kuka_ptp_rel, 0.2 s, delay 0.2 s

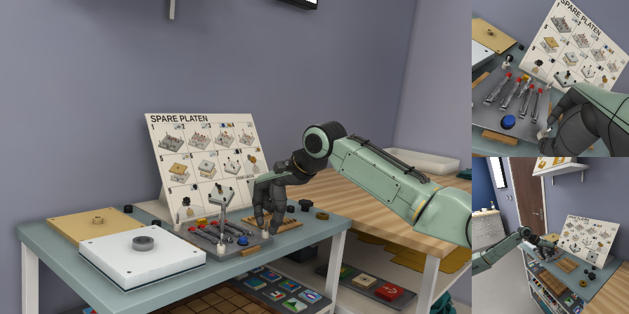R joints -5 -9 119 -10 -71 14, 521 21 49, 4 -1 -100, 98 -17 4, 15, tips 19 32 149, 20 80 150, 8 52 89, -13 48 79. Torso joints 706. Base. Camera -92 691 377, 73 -66 -19, -65 -75 9

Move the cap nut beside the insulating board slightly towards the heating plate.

PTP_REL {A1 0.01, A2 0.27, A3 0.94, A4 0.06, A5 -1.19, A6 -0.21}
GRIP(20.5)
SET_thumb({thumb_x 0.0, thumb_y -1.5, thumb_z 0.0})
SET_index({index_x -0.5, index_y 1.5, index_z 0.0})
